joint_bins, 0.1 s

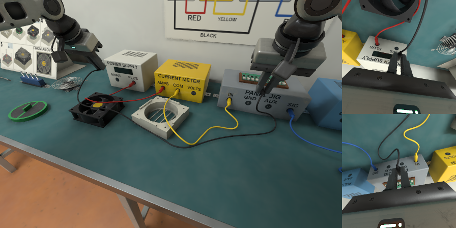R joints 112 45 -92 105 87 -93 73, 487 -199 130, 37 -9 -93, 24 97 0, 10. L joints 116 49 -110 75 101 -65 11, 611 315 122, 49 -12 -87, 24 97 0, 11. Torso joints 234. Base. Head 6 39. Camera 125 9 318, 77 8 -63, 10 -99 0

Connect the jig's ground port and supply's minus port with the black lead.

126 128 127 129 126 130 129 0 126 129 128 130 127 130 129 0 128 128 128 128 128 128
